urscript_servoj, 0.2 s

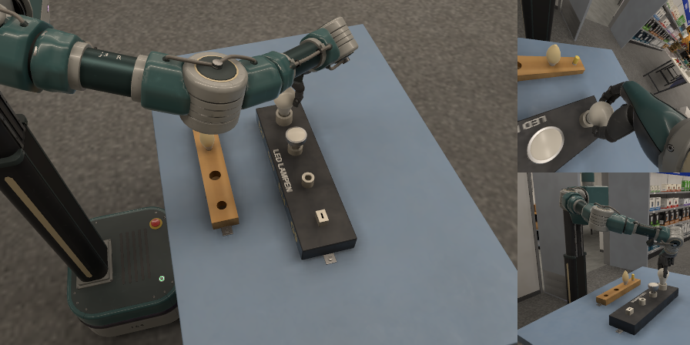R joints 77 22 -94 57 122 -80 -100, 563 -37 130, 0 0 -100, -63 78 0, 47, tips 15 15 125, 24 77 126, 6 77 125, -9 40 59, -21 40 53. Torso joints 780. Base. Camera 347 -770 874, 12 58 -81, 97 -23 -2
servoj([1.3474, 0.3834, -1.6471, 0.9960, 2.1304, -1.4009, -1.7530])
rq_move(129)
set_thumb([0.015, 0.015, 0.125])
set_index([0.024, 0.077, 0.126])
set_middle([0.006, 0.077, 0.125])
set_ring([-0.009, 0.040, 0.059])
set_little([-0.021, 0.040, 0.053])
set_torso([0.780])
set_base([0.000, 0.000, 0.0000])

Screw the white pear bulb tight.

servoj([1.3403, 0.5570, -1.6517, 1.2712, 2.0625, -1.0436, -1.2717])
rq_move(168)
set_thumb([0.016, 0.030, 0.123])
set_index([0.023, 0.068, 0.124])
set_middle([0.006, 0.068, 0.123])
set_ring([-0.010, 0.041, 0.057])
set_little([-0.021, 0.041, 0.052])
set_base([0.000, 0.000, -0.0005])
